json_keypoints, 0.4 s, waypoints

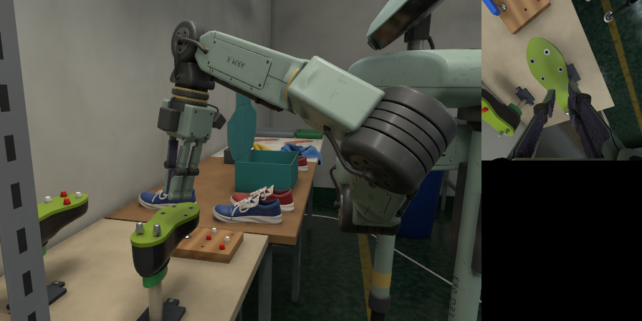R 605 32 239, 19 2 -98, -62 78 -10, 21. Camera 568 680 420, -12 -97 -21, -99 12 0
{"arm": {"points": [582.5, 29.2, 356.5, 617.7, 15.7, 240.7, 592.3, 47.9, 236.6]}}

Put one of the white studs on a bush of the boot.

{"arm": {"points": [511.1, -88.5, 328.1, 563.1, -108.4, 219.8, 527.8, -91.2, 207.5]}}
